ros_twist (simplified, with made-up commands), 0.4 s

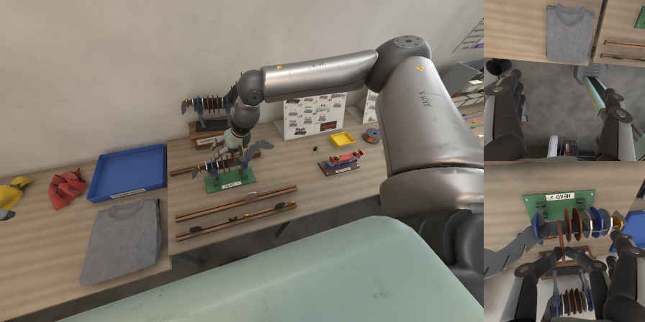R 543 -103 251, 29 13 -95, -2 99 12, 0, tips 0 -10 144, 23 78 145, 0 5 146, -23 78 145. L 340 446 460, 0 0 -100, 0 -100 0, 126, tips 0 76 145, 23 -74 147, 0 -74 147, -23 -74 147. Base. Head -16 53. Camera 125 -19 753, 57 -17 -80, -28 -96 0

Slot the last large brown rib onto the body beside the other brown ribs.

right_twist: {linear: {x: 0.000, y: 0.001, z: -0.025}, angular: {x: 0.00, y: 0.00, z: 0.00}}
right_gripper: {position: 0.000}
right_thumb: {thumb_x: 0.000, thumb_y: 0.000, thumb_z: 0.000}
right_index: {index_x: 0.000, index_y: 0.000, index_z: 0.000}
right_middle: {middle_x: 0.000, middle_y: 0.000, middle_z: 0.000}
right_ring: {ring_x: 0.000, ring_y: 0.000, ring_z: 0.000}
left_twist: {linear: {x: 0.000, y: 0.000, z: 0.000}, angular: {x: 0.00, y: 0.00, z: 0.00}}
left_gripper: {position: 0.126}
left_thumb: {thumb_x: 0.000, thumb_y: 0.000, thumb_z: 0.000}
left_index: {index_x: 0.000, index_y: 0.000, index_z: 0.000}
left_middle: {middle_x: 0.000, middle_y: 0.000, middle_z: 0.000}
left_ring: {ring_x: 0.000, ring_y: 0.000, ring_z: 0.000}
cmd_vel: {linear: {x: 0.000, y: 0.000}, angular: {z: 0.000}}
head: {pan: 0.00, tilt: 0.00}
